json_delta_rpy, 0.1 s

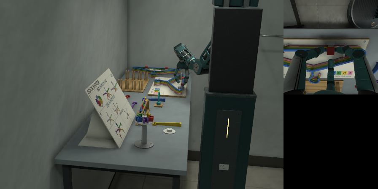R 535 223 912, 1 3 -100, -85 53 1, 39, tips 0 -28 152, 24 14 152, -24 14 152. Base. Camera -1723 239 1528, 95 11 -30, 12 -99 1

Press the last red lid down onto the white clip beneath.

{"arm": {"position": {"x": -0.9, "y": -0.1, "z": -4.4}}}
